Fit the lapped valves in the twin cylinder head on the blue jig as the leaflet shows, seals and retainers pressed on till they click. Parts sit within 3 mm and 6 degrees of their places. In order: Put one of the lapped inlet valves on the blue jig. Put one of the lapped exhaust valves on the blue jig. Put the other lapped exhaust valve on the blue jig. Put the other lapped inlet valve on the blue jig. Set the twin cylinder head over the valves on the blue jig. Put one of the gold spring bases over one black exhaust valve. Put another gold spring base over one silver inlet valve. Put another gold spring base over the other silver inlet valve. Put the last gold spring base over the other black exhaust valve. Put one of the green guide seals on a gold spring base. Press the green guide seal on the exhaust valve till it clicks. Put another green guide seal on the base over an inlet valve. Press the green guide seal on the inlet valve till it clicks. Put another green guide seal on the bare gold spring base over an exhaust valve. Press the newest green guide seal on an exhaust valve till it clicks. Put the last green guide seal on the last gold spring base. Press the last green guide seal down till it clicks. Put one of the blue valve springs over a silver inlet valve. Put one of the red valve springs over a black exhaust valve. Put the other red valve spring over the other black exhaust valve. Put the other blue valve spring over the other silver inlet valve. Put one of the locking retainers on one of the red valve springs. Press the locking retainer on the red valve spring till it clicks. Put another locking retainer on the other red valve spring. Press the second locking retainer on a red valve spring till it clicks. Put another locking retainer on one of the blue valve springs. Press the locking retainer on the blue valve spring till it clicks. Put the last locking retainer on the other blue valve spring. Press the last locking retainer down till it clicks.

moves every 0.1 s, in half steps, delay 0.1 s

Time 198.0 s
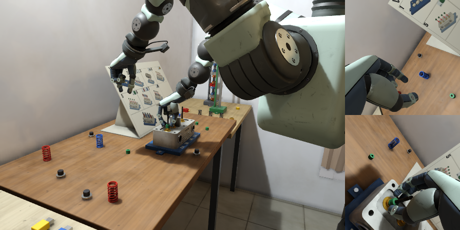C516 R497564452501600501407500537015t513525604i520553606m505553605r492534554e567473469 L463533436500600500581500442013t512479604i513443606m505464562r492467555e489448362

R521492492
R517500494
R510504498
R506508499
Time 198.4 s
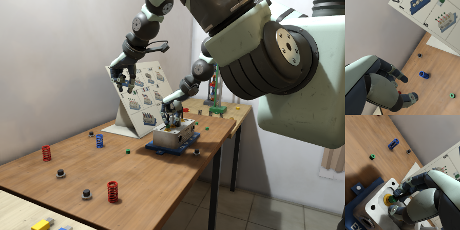C516 R500563450501600501407500537016t513525604i520554606m505554605r492534555e568471469 L463533436500600500581500442013t512479604i513443606m505464562r492467555e489448362

R506510499
R508514498
R510518498i499500499
R512522497i499500500m500501501
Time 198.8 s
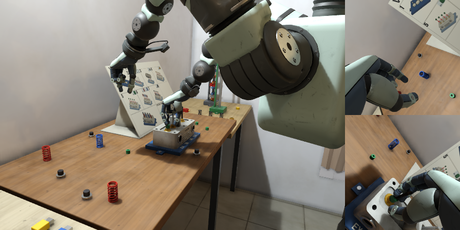C516 R500564450499600502407498537016t513525604i520554605m505553604r492534555e568472469 L463533435500600500581500442013t512479604i513443606m505464562r492467555e489448362

R513526499i499500500
R514528498
R514532498
R514532498
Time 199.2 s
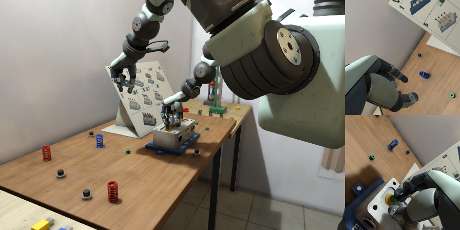C516 R500564450497600502407497537016t513525604i520554605m505554604r492534555e568472469 L463533435500600500581500442013t512479604i513443606m505464562r492467555e489448363

hold
Rm501501502
hold
R514528498
R511512499
R503496501i500499501m501501502
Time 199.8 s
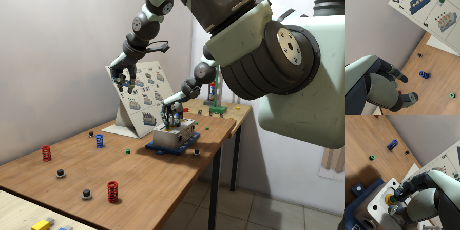C516 R500564450497600502407497537016t513525604i520555605m505554605r492534555e568472469 L463533436500600500581500442013t512479604i513443606m505464562r492467555e489449363

R492494506
R484496508i499498500
R487510506
R496520502i500500499m499499499
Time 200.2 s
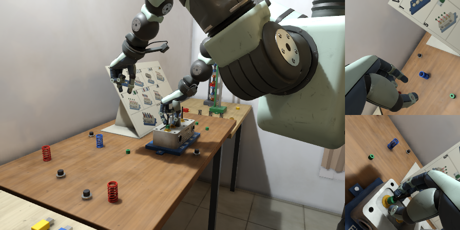C516 R497563451501600501407500537016t513525604i520553606m506555607r492534555e567472468 L463533436500600500581500442013t512479604i513443606m505464562r492467555e489448362

R500516500i501500500
Ri501501500
hold
Rt500501500i500498500m500498500
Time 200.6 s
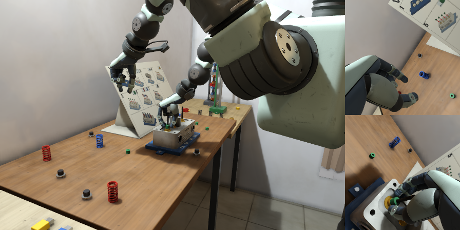C516 R497566452501600501407500537016t513525604i520554605m505554606r492534555e566474468 L463533436500600500581500442013t512479604i513443606m505464562r492467555e489448362

Rt500504500i500495500m500495500
Rt500502500i500499500m500498500r500500499
Rt500500501i500499500m500498500r500500501
Rt500502500i500498500m500499500r500500501
Rm500498499r500500499
Rm500498499
